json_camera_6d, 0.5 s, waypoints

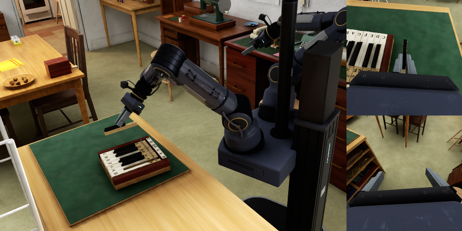R 366 -331 1779, -65 38 66, 42 -54 73, 110. L -221 29 1491, -58 81 6, -47 -39 79, 9. Base. Camera 844, -9 -87 -48
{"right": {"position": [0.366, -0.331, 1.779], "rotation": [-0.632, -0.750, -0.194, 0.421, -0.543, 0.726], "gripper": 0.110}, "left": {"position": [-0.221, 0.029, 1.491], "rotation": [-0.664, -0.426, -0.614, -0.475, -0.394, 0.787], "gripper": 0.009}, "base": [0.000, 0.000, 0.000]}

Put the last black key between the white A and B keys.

{"right": {"position": [0.367, -0.331, 1.778], "rotation": [-0.632, -0.750, -0.195, 0.422, -0.543, 0.726], "gripper": 0.110}, "left": {"position": [-0.137, 0.107, 1.338], "rotation": [-0.678, -0.434, -0.592, -0.443, -0.402, 0.802], "gripper": 0.000}, "base": [0.000, 0.000, 0.000]}
